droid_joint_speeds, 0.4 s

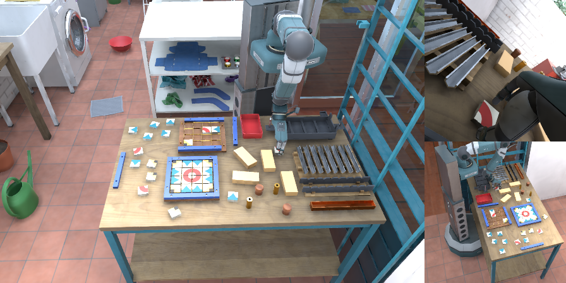R joints 21 71 140 -68 0, 342 -90 25, 0 0 -100, 94 -35 0, 32, tips 15 13 124, 15 77 126, 7 44 66. Torso joints 818. Base. Camera 1234 -684 1067, -69 21 -70, 29 96 0

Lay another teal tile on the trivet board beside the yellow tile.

[0.45, -0.44, 0.07, 0.39, 0.06, 0.60, 0.000, 0.014, 0.002, 0.000, -0.006, 0.000, 0.000, 0.001, 0.011, 0.000, 0.000, 0.000, 0.000]
